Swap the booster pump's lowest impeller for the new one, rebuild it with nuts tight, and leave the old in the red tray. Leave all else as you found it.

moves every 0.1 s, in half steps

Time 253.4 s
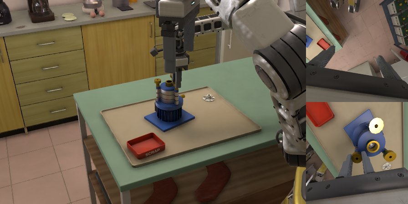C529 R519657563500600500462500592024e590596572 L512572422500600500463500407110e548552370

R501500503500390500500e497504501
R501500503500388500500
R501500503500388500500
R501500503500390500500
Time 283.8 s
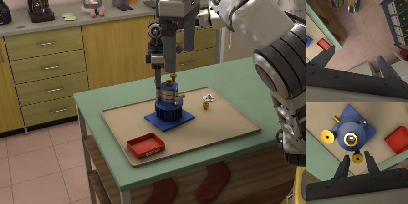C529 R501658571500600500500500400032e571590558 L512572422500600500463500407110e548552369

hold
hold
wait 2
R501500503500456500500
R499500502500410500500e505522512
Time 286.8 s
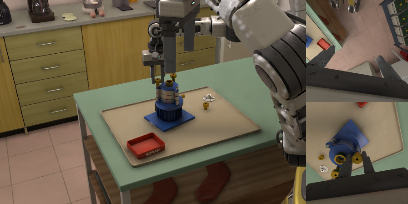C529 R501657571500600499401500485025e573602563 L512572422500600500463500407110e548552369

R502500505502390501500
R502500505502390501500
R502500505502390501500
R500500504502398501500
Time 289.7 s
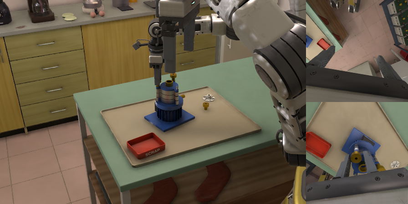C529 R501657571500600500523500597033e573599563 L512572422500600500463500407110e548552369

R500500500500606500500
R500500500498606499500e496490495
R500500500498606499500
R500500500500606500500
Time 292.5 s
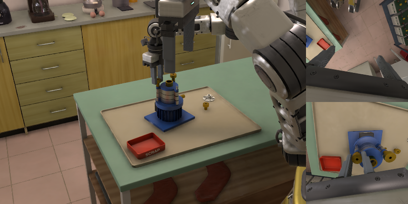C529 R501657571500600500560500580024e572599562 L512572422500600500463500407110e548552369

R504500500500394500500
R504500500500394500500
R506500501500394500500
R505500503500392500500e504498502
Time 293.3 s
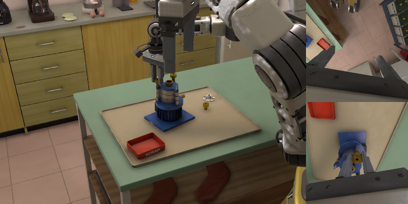C529 R501657571500600500420500560024e573600563 L512572422500600500463500407110e548552369

R504500505500394500500
R504500505500394500500
R503500506500394500500
R503500506500394500500
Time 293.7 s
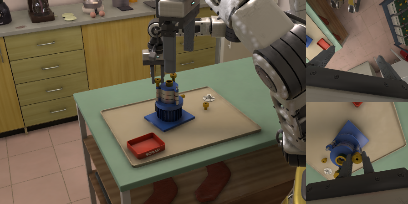C529 R501657571500600499401500486024e573602563 L512572422500600500463500407110e548552369

R503500506502394501500
R502500505502394501500
R502500505500394500500e498496499
R502500505500392500500
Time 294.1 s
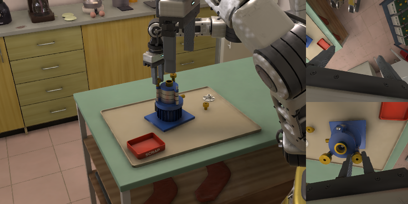C529 R501657571500600500440500420024e573602563 L512572422500600500463500407110e548552369

R500500504500400500500
R500500504500438500500
R500500504500476500500
hold
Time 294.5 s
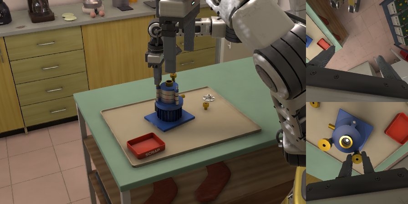C529 R501657571501600500474500403024e573602563 L512572422500600500463500407110e548552369

hold
R500500500500500500500
hold
hold
hold
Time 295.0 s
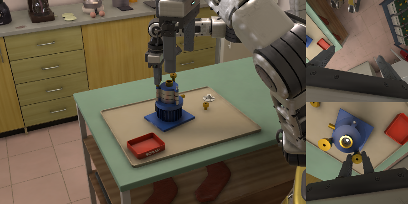C529 R501657571501600500475500403024e573602563 L512572422500600500463500407110e548552369

R499500502500550500510
R498500504500596500500
R500500504500614500500
R500500500500614500500
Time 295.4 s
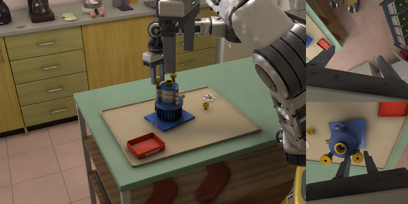C529 R501657572500600500421500438034e573602563 L512572422500600500463500407110e548552369

R500500500500614500500
R500500500500612500500
R500500500500612500500
R500500500500614500500e501488498
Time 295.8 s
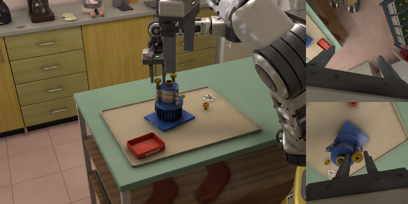C529 R501657571500600499401500516034e573602563 L512572422500600500463500407110e548552369

R500500500500614500500
R500498500500614500500
R500500500500614500500
R500500500500614500500
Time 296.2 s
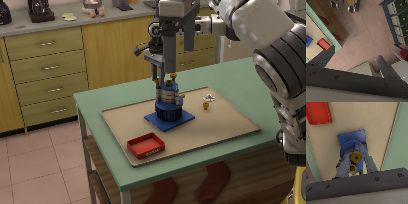C529 R501657571500600500446500584034e573600563 L512572422500600500463500407110e548552369

R500500500500612500500
R500500500500612500500
R500500500500614500500
R500500500501614498500
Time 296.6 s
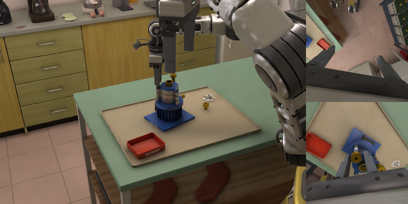C529 R501657571500600500527500596034e573600563 L512572422500600500463500407110e548552369

R500500500501614498500
R498500499500614500500e502490496
R500500500500614500500
R500500500500614500500
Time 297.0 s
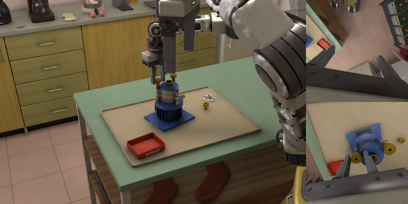C529 R501657571500600500584500554034e572598562 L512572422500600500463500407110e548552369

R500500500500614500500
R500500500500612500500
R500500500500612500500
R501500498500614500500
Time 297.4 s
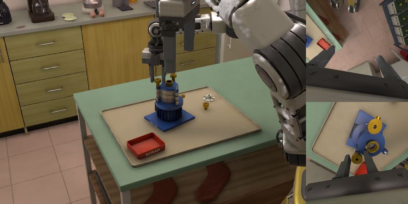C529 R501657571500600500593500464034e573597562 L512572422500600500463500407110e548552369

R501500498500614500500e497488496
R500500500500614500500
R500500500500614500500
R500500500500606500500
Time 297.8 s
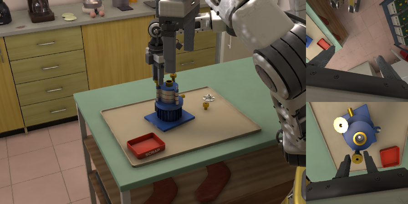C529 R501657571500600500536500407034e572595561 L512572422500600500463500407110e548552369

R500500500500572500500
R500500500500528500486
R500500500500468500500
R501500503500420500500
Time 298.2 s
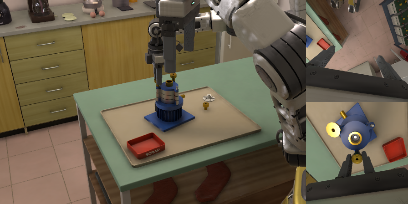C529 R501657571500600500533500405026e572595561 L512572422500600500463500407110e548552369

R499500502500398500500
R499500502500394500492
R500500500500392500500
R502500501500392500500
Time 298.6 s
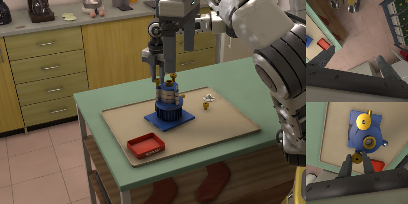C529 R501657571500600500590500456025e572597562 L512572422500600500463500407110e548552369

R502500501500392500500
R502500501500394500500e500500500
R502500501500394500500
R503500499500394500500
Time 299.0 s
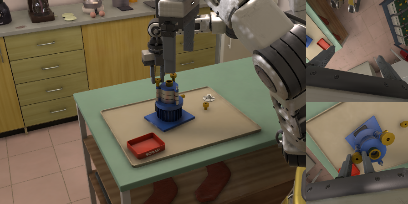C529 R501657571500600500595500532025e572597562 L512572422500600500463500407110e548552369

R503500499500392500500
R503500499500392500500
R504500500500394500500
R504500500500394500500
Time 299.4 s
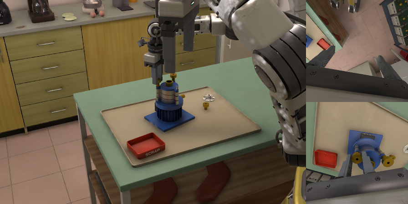C529 R501657571500600500544500590025e572599562 L512572422500600500463500407110e548552370

R504500500500392500500
R504500502500392500500
R505500503500394500500
R505500503500394500500
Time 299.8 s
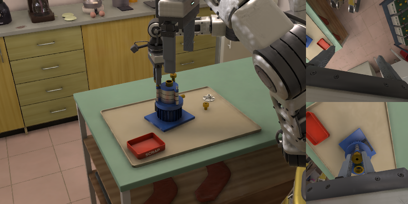C529 R501657571499600500467500594025e573600563 L512572422500600500463500407110e548552370

R505500503501394498500e500498500
R505500503501394498500
R504500505501394498500
R504500505501392498500
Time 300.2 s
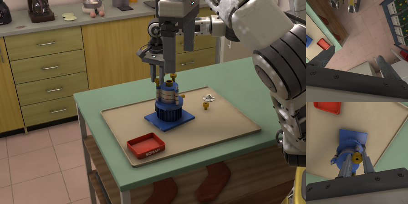C529 R501657571500600499410500544025e573601563 L512572422500600500463500407110e548552369

R504500505500392500500
R504500505500394500500
R502498505502394501500
R502496505502394501500
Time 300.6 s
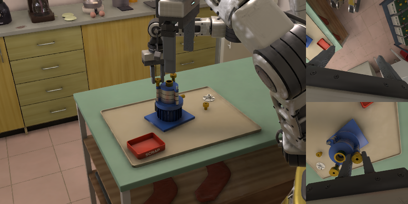C529 R501657571500600499406500467025e573602563 L512572422500600500463500407110e548552369

R502496505502394501500
R502494505502394501500
R502492505502394501500e500492500
R500492504502400501500
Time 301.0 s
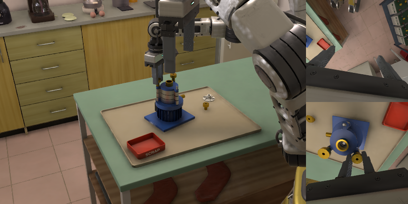C529 R501657571501600500456500410025e573602563 L512572422500600500463500407110e548552369

R500492504502436501500
hold
hold
hold
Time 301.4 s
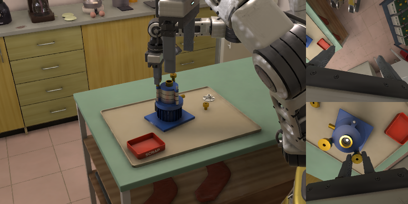C529 R501657571501600500475500403025e573602563 L512572422500600500463500407110e548552370

R501492503500548500510
R501494503502594501508
R499496502502614501500
R500504500500614500500
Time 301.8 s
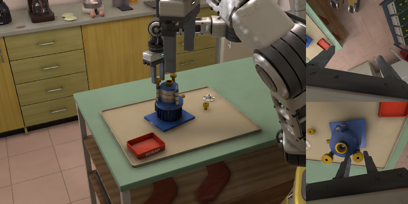C529 R501656571500600500421500438033e573602563 L512572422500600500463500407110e548552370

R498504499500614500500
R500504500500614500500
R500502500500612500500
R500500500500612500500e501490498
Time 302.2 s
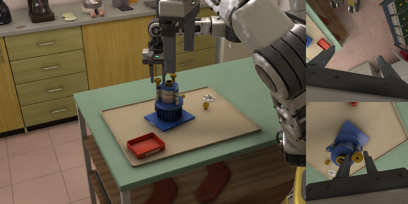C529 R501657571500600500401500516033e573602563 L512572422500600500463500407110e548552369

R500500500500614500500
R500500500500614500500
R500500500500614500500
R500500500500614500500
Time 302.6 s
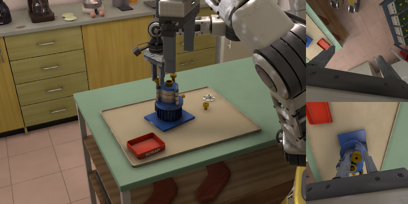C529 R501657571500600500446500584033e573600563 L512572422500600500463500407110e548552369

R500500500500612500500
R500500500500612500500
R500500500500614500500
R500500500500614500500e499488497
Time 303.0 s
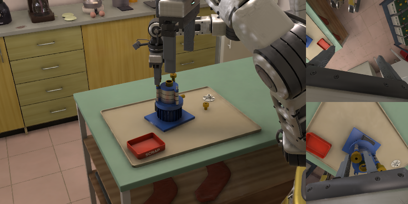C529 R501657571500600499526501596033e573600563 L512572422500600500463500407110e548552369

R500498500500614500500
R500498500500614500500
R500500500501614498500
R500500500501612498500
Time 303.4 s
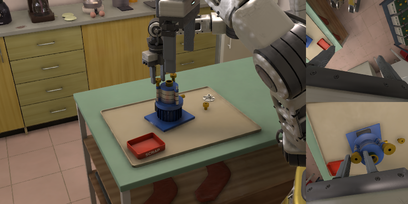C529 R501657572500600500584500554033e573598562 L512572422500600500463500407110e548552369

R498500499500612500500
R500500500500614500500
R500500500500614500500
R500500500500614500500
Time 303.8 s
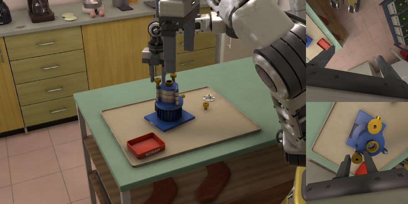C529 R501657571500600500593500464033e572597562 L512572422500600500463500407110e548552369

R501500498500614500500
R500500500500614500500e498486495
R500500500500612500500
R500500500500606500500
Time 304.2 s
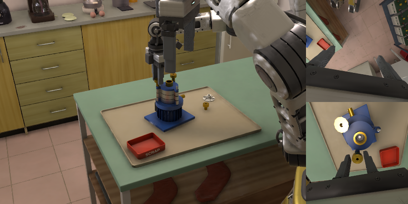C529 R501657571500600500537500407033e572595561 L512572422500600500463500407110e548552369

R500500500500572500500
R500500500500528500487
R500500500500472500500
R500500500500426500500
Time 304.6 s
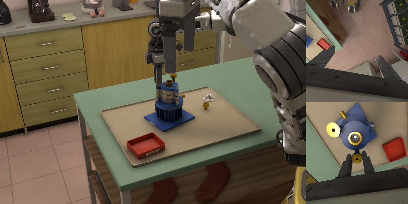C529 R501657571500600500531500405026e572595561 L512572422500600500463500407110e548552369

R501500503500404500500
R501500503500398500500
R502500501500398500491
R500500500500400500500
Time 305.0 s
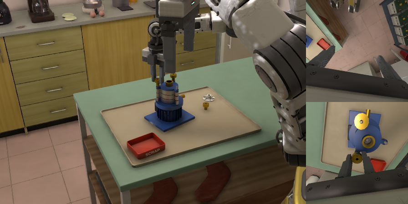C529 R501657571500600500587500451026e572596562 L512572422500600500463500407110e548552369

R500500500500400500500
R502500501500400500500
R502500501500400500500
R502500501500400500500
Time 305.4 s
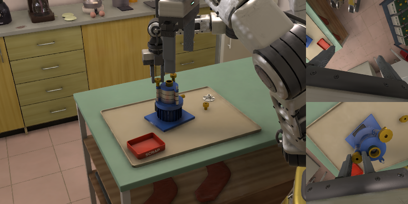C529 R501657571500600500599500513026e572598562 L512572422500600500463500407110e548552369

R502498501500400500500
R502498501500400500500e500498500
R503496499500400500500
R504494500500400500500
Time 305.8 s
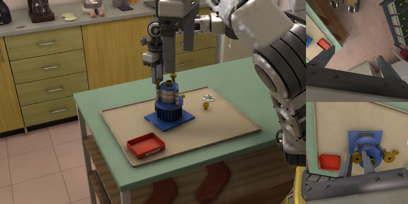C529 R501657571500600500557500582026e572598562 L512572422500600500463500407110e548552369

R504494502500400500500
R504492502500406500500
R504492502500442500500
R504492502500478500500
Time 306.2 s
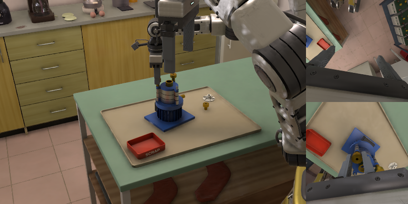C529 R501657571500600500507500600026e572599562 L512572422500600500463500407110e548552369

hold
hold
R504492502500462500500
R504492502500420500500
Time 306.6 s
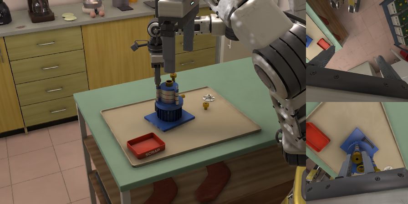C529 R501657571500600500495500600026e572600562 L512572422500600500463500407110e548552369

R505492503500402500500
R505492503500402500500
R505492503500402500500
R504494502500400500500
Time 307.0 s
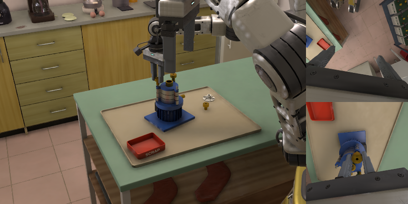C529 R501656571499600500424500565026e573600563 L512572422500600500463500407110e548552369

R503500504501400498500
R503500504501400498500e499494497
R503500504500400500500
R503500504500402500500
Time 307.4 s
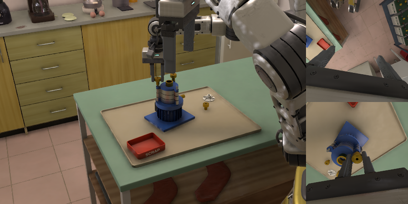C529 R501656571500600499400500497025e573600563 L512572422500600500463500407110e548552369

R503500504501402498500
R503500504503400499500
R501500503502400501500
R501500503500400500500
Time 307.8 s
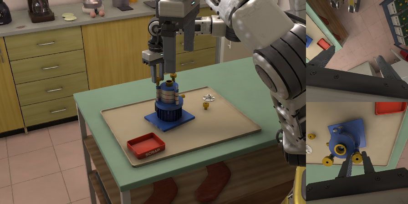C529 R501656571500600500422499438025e573601563 L512572422500600500463500407110e548552369

R501500503501402498500
R501500503502408501500
R501500503502442501500
R501500503500478500500
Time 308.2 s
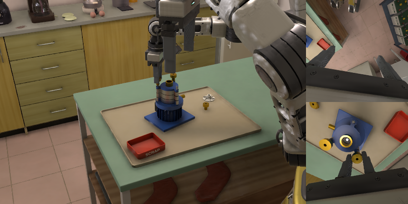C529 R501656571500600500473500404025e573602563 L512572422500600500463500407110e548552369

hold
hold
R501486503502510501500
R502470496502522501500
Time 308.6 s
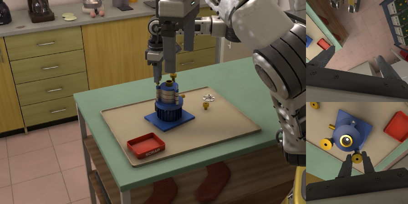C529 R501654571500600500469500405025e573602563 L512572422500600500463500407110e548552369

R512456479500532500500
R522454451500538500500
R532470424500540500500
R540488406498540499500e534480516
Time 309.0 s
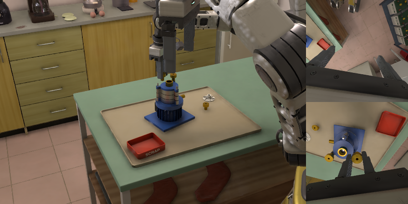C529 R507647560499600500445500417025e578597566 L512572422500600500463500407110e548552369

R545498397498540499500
R545504397498540499500
R544526403498540499500
R537552415498540499500
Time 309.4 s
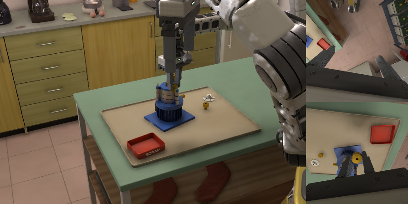C529 R516650539499600500423500436025e582595568 L512572422500600500463500407110e548552369

R527580437498540499500
R519598458498540499500
R511608476498540499500e487536500
R505610487500538500500e484536496
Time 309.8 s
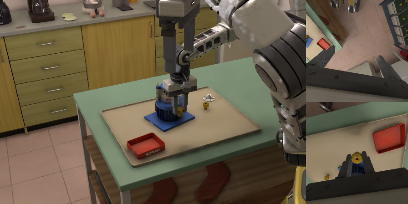C529 R520668531500600500409500458025e580602568 L512572422500600500463500407110e548552369

R502612492500532500500
R502608496500526500500
R500588500
R499568502
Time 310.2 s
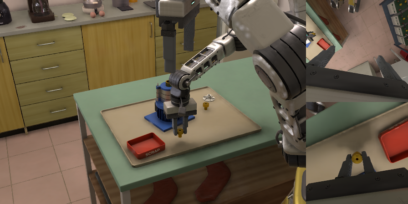C529 R520692530501600500403501476025e577611567 L512572422500600500463500407110e548552370

R500544500499500502500
R500526500
R500510500
hold
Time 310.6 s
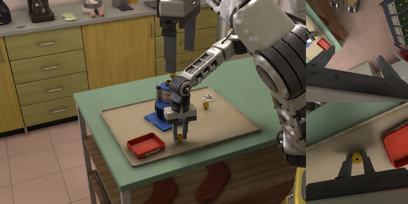C529 R520696530500600500403500476025e576614567 L513572422500600500463500407110e548552370

hold
R500500500
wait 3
R500502500500500500513
hold
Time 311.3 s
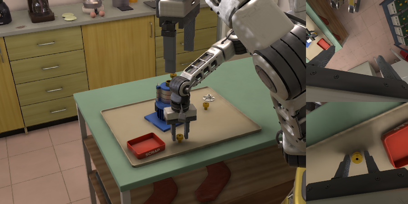C529 R520697530500600500403500476038e576615567 L512572422500600500463500407110e548552370

hold
hold
R500498500
R500482500500508500500
R500460500500518500500
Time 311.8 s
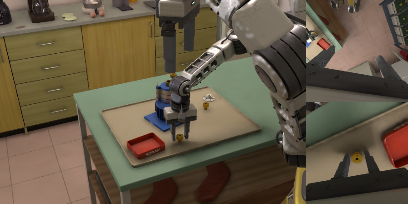C529 R520695530500600500402500478038e577614567 L512572422500600500463500407110e548552370

R500430500500528500500
R500404500500536500500
R499390502500540500500
R500390504500540500500
